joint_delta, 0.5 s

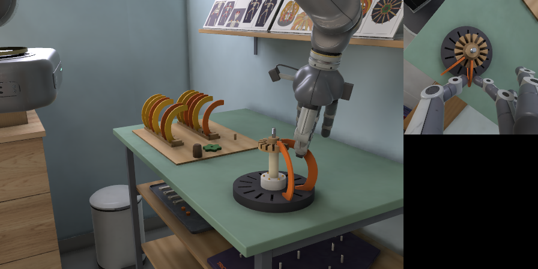R joints -6 53 -20 86 17 64 -98, 650 -24 128, -9 21 -97, 64 76 11, 10, tips 0 -18 176, 30 103 172, 0 15 178, -30 100 174. Torso joints 865. Base. Camera 232 -800 414, 23 93 -29, 97 -25 -3

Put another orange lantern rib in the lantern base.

R495475495501479525506501t500500500i500521485m500500500r500524483 B500500500
